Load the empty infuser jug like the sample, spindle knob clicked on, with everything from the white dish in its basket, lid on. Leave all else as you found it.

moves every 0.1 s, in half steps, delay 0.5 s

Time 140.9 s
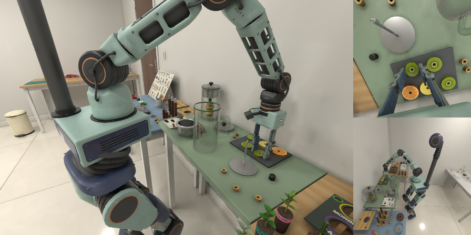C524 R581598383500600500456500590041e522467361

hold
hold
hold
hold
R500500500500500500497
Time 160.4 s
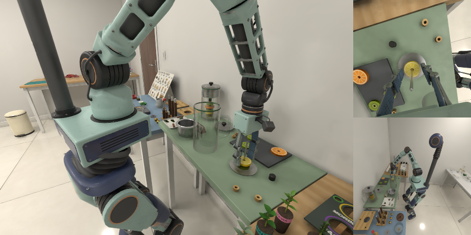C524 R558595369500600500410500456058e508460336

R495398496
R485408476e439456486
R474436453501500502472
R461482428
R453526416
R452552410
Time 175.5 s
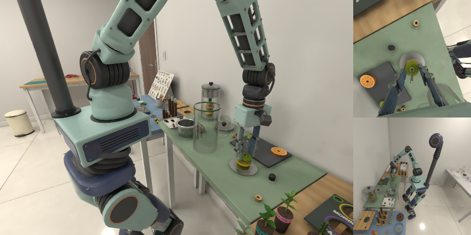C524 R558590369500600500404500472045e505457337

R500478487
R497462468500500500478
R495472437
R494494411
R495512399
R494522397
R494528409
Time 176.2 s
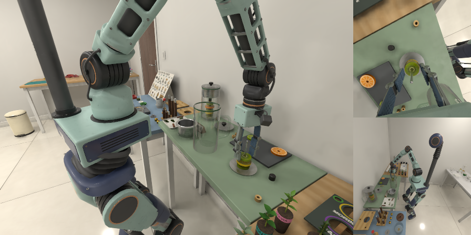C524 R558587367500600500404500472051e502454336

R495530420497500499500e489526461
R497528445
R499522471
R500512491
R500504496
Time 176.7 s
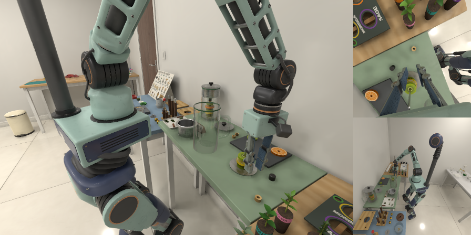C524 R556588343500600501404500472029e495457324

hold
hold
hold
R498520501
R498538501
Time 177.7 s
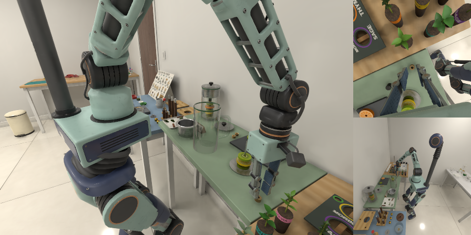C524 R555597333500600500404500471029e497463319

R500502500500500500483
hold
hold
hold
hold
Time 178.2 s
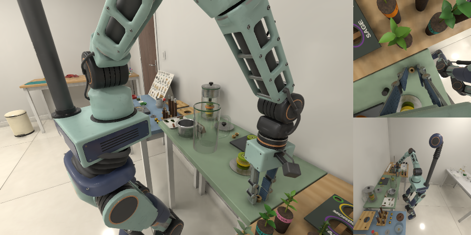C524 R555601333500600500404500472029e499465319

hold
R501470502
R501438506
R501414520
R501410538e468450521
R503414562
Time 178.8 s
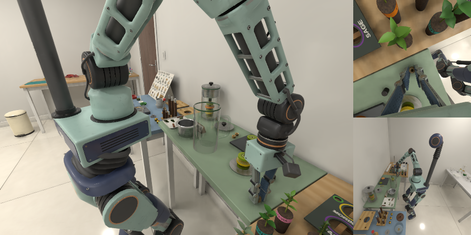C524 R555601333500600500404500472017e499465319

R505428580
R506444594
R507454600
R507462597
R506470589
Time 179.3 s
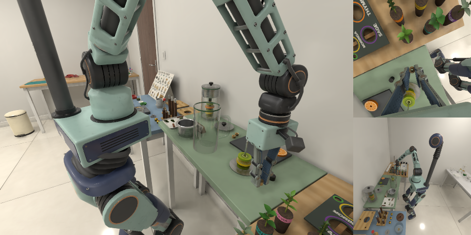C524 R556583339501600500404501472017e491453325

R505486563
R503500537
R501506515
R501504506
hold
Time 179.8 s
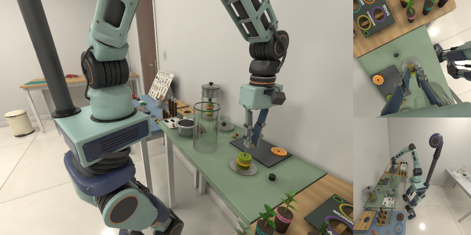C524 R557569364500600499404500472017e493445338

hold
hold
R502506490
R501514484
R501516488
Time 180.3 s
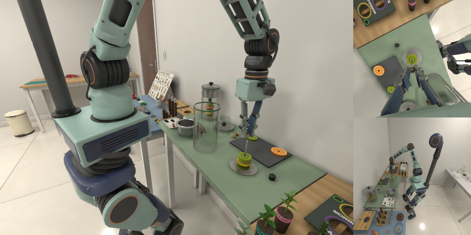C524 R558569371500600500404500472017e495446340

R500516496
R502522499500500500500e512514492
R502534499e518520491
R500556500e529528494
R500570500
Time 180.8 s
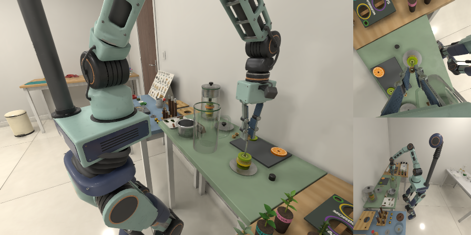C524 R558571369500600500404500472017e496447339

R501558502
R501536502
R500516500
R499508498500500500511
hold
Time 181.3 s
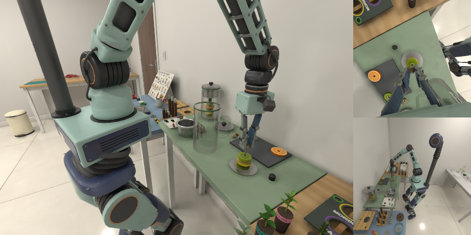C524 R558583369500600500404500472017e502453338

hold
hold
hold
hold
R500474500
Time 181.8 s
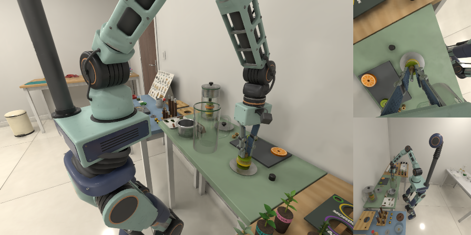C524 R558588369500600500404500472028e505456338

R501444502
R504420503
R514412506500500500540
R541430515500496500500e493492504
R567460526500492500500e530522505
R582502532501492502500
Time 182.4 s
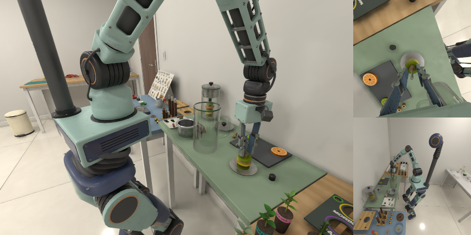C524 R558582369500600500404500472028e502452338

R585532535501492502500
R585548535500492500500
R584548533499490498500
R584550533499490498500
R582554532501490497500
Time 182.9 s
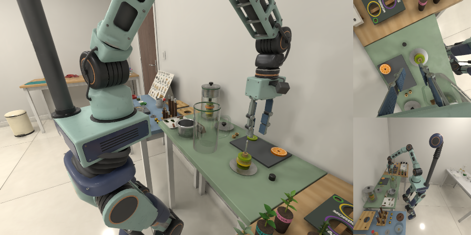C524 R571568374500600500405500468059e504453340

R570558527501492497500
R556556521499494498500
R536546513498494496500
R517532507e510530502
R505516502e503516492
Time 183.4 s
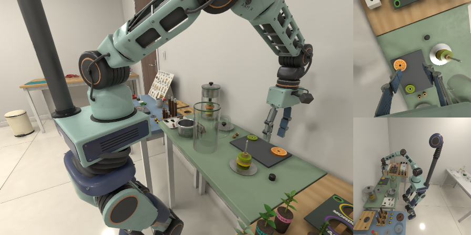C524 R594581383499600500409499459068e522474349

Re501504497
hold
hold
hold
R500518500
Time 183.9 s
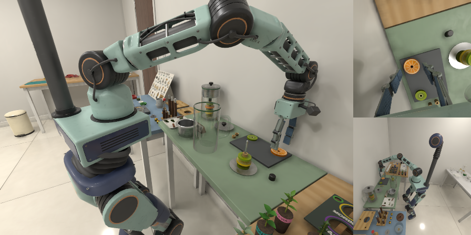C524 R602592386500600500410500456068e529486353

R499534503
R499534503
R499522503
R500512500
R500508500
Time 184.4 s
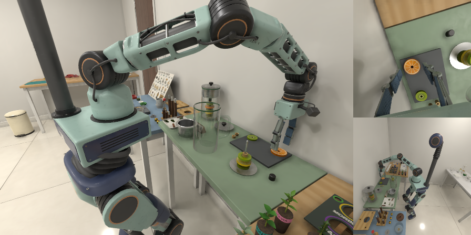C524 R602593386500600500410500456068e529487354

hold
hold
R500500500500500500488
hold
hold
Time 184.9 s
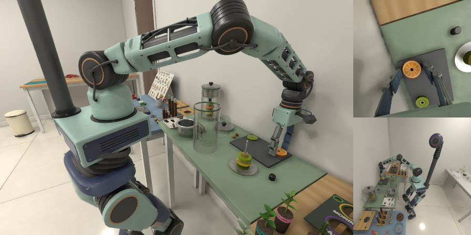C524 R602599386500600500410500456068e530490354

hold
hold
hold
hold
hold
R496476500
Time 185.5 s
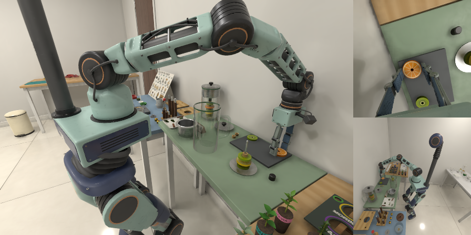C524 R602599386500600500410500456057e530490354

R488448499
R472428494
R452426489
R434434485
R422444484
R417454482
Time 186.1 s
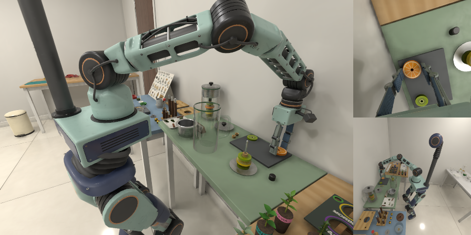C524 R601594386500600500410500456056e528486353

R412458482e440434466
R409462481e437438469
R411464480
R417470482
R426478484
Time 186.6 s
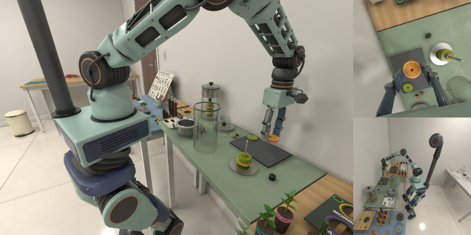C524 R583577382501600500410501456056e515464346

R450490490
R472500494
R490504498501498502500
R496502500
hold
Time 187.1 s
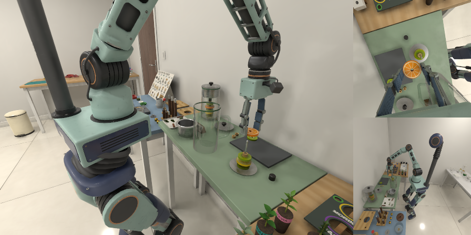C524 R560568378501600500410501456056e498448341

hold
hold
R505504479
R508508460
R508508458
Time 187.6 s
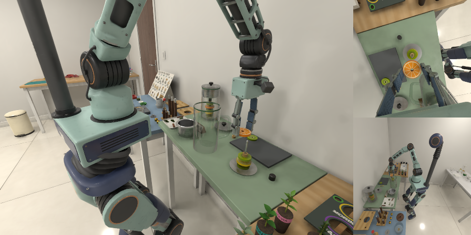C524 R556568377500600500411500455056e496446340

R505508470
R503510485
R502514495
R502520499
R500526500
R500542500
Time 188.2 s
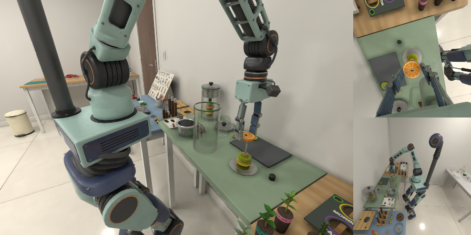C524 R558570370500600500411500455056e495448337

R500556500
R501550502e527526495
R500530500e515518494
R499514498
R498506501500500500508
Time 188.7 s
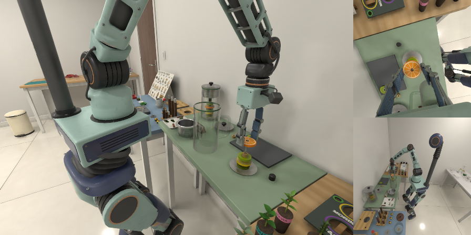C524 R558575369500600500411500455056e499451336

hold
R500500500
hold
hold
hold
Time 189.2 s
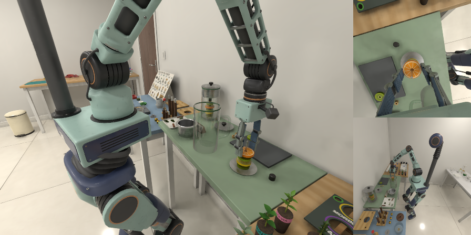C524 R558585368500600500411500455056e503455335

R500470500
R501438502
R502410508
R503404519500502500466
R511416548500508500500
R519438576501516502500e506486538
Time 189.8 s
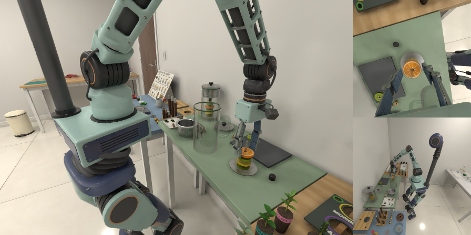C524 R558585369500600500411500455064e502454336

R525468597501522502500e532502544
R527492605501522502500e545514553
R526508608500522500500e550520558
R526510608500522500500
R526510608502522499500
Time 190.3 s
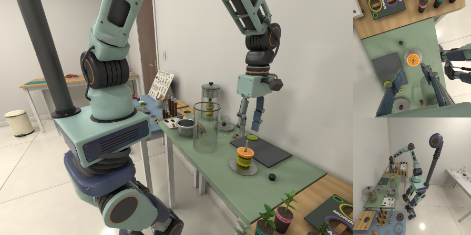C524 R560562376501600500409501459046e495445342

R525514606502522499500
R524530600502524499500
R524550591502524499500
R518574565500526500500
R510592542501526497500e540552538
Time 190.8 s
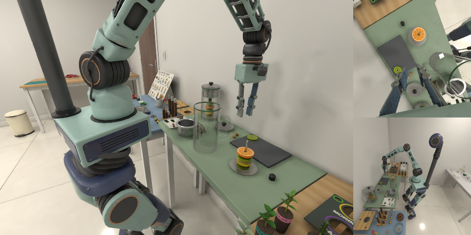C524 R567561404499600500402499479030e508450358

R506600520501522497500
R503594505502518499500
R501568497502514499500
R499542498
R499518498501502497500
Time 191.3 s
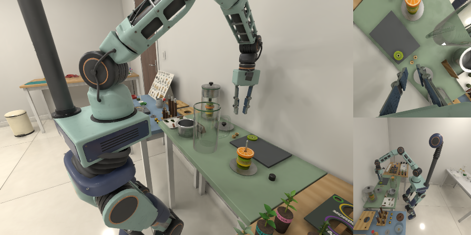C524 R573574426499600499400499502030e520463374

hold
hold
R500500500500500500500
hold
hold
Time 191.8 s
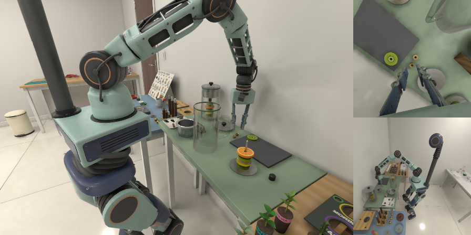C524 R573593428500600500401500514030e524470377

hold
R500518500
R502538499
R502540499
R500530500
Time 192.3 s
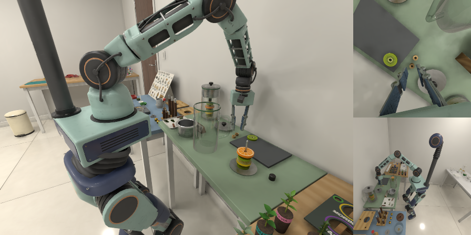C524 R573593428500600500401500515030e524470377

R497514499
R499508498
R500502500
hold
R500500500500500500482
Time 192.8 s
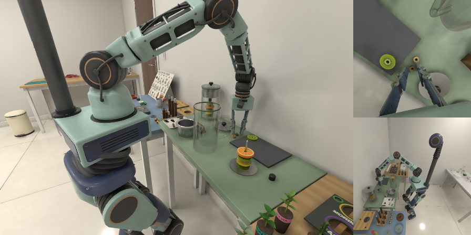C524 R573600428500600500401500515030e526474379

hold
hold
hold
hold
hold
hold
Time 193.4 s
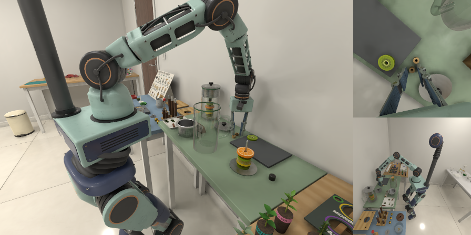C524 R573601428500600500401500515025e527475379

hold
R500474500
R498446496
R494422480
R492416462e469446457
R485424440
R481442424
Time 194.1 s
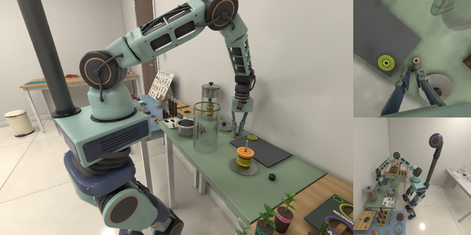C524 R573600428500600500401500515016e526474378

R478458410
R476470405
R476478405
R476480405
R476478402e456474446
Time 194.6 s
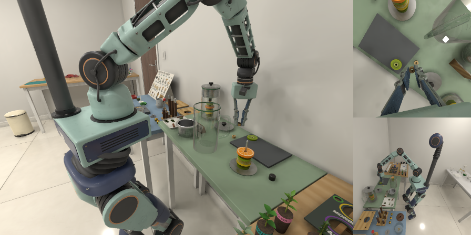C524 R570580416501600500401501515016e517459367

R476478402498500501500e456476449
R478480410e457478457
R480482422
R485488445
R492492466
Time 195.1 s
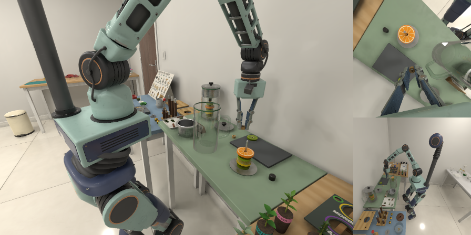C524 R563573390500600501401500515016e505449352

R496496484
R499498494
R501500497
hold
hold
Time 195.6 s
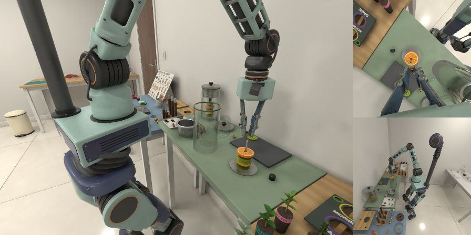C524 R559569372500600500401500515016e495444344

hold
R499508494
R499514485
R498516487
R499514494
R500516500
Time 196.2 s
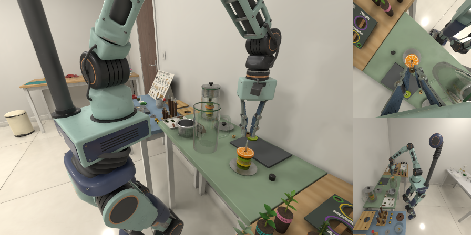C524 R559569371500600500401500515016e495444344

R501520502
R500536500
R499550498
R500544500
R500526500
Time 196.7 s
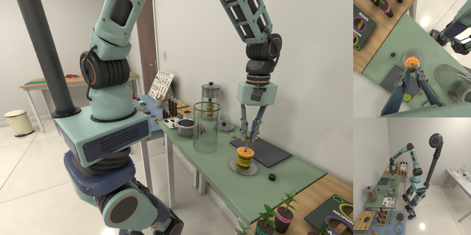C524 R558573369500600500401500515016e497446343

R500512500
R500506500500500500511
hold
hold
hold
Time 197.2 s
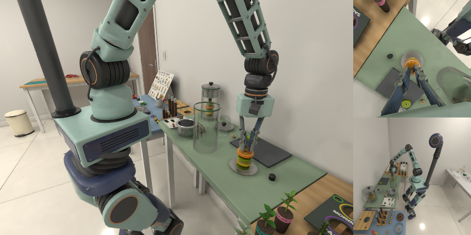C524 R558582369500600500401500515016e502450342

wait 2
R504472507
R510444515500498500528
R523444536500488500500e493490508
R535470559500478500500e520512512
R547500577500472500500
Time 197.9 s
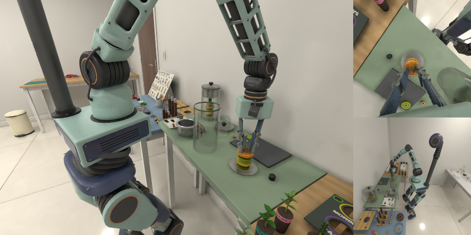C524 R558583369500600500401500515028e502451342

R551522586500468500500
R555536589500466500500
R555540589500468500500
R555540589499468498500
R554540587501468497500e556568548
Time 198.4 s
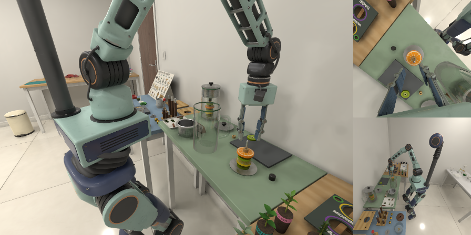C524 R564573378500600500400500504056e504451346

R549538578501468497500e547566543
R542536564501472497500e536558540
R527532544501480497500
R515526524502490499500
R506514508
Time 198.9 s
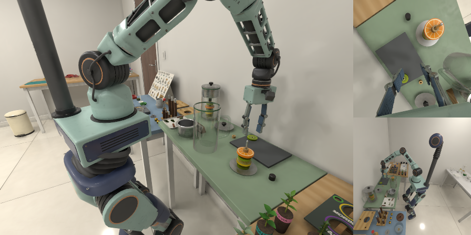C524 R579583402499600500404499473056e522468359

hold
R500500500499500498500
hold
hold
hold
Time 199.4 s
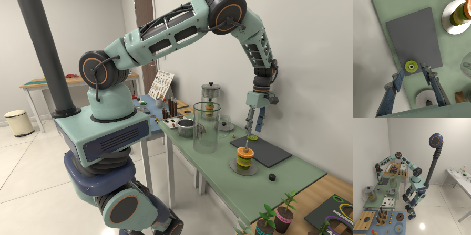C524 R587592415499600500410499456056e528479366

R500516500
R500532500
R498534501
R500522500
R499512498
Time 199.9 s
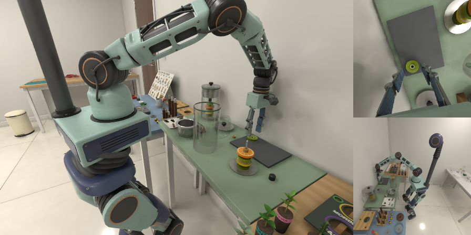C524 R587592415500600500410500456056e528479366

R500506500
hold
hold
R500500500500500500485
hold
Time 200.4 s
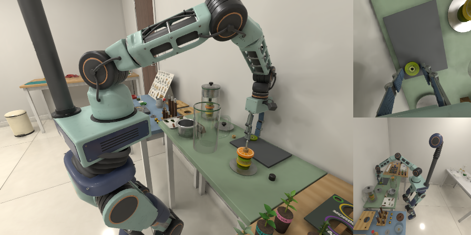C524 R587598415500600500410500456056e530482367

hold
hold
hold
hold
hold
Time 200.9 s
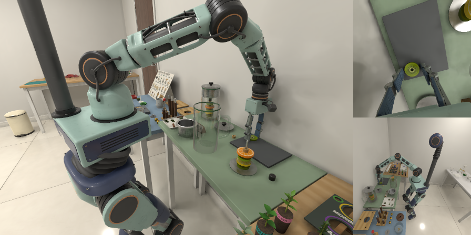C524 R587599415500600500410500456049e530482367

hold
hold
hold
R498476496
R493450490
R480430474
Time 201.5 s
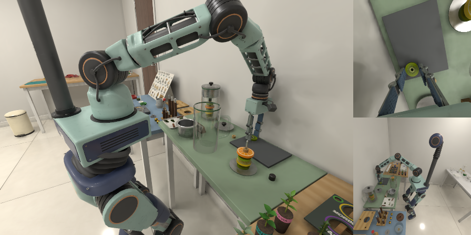C524 R587599415500600500410500456041e530482367

R468426456
R455436440e456436441
R446452431
R444464426
R443466424
R443468424
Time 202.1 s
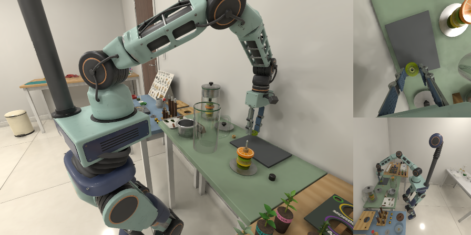C524 R583585409501600500410500456041e524471362

R444468421
R447472428
R453476439e446470465
R467482458
R481488472
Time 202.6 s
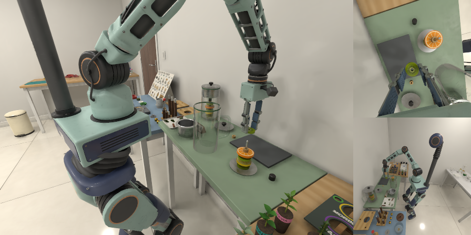C524 R568575390501600500410501456041e509455347

R492496488
hold
R500500500
hold
hold
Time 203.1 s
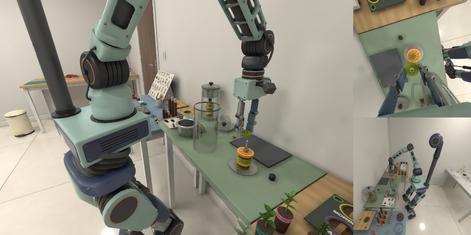C524 R557569376500600500410501456041e496447339

R503504480
R508506462
R507510465
R505512479
R503512492
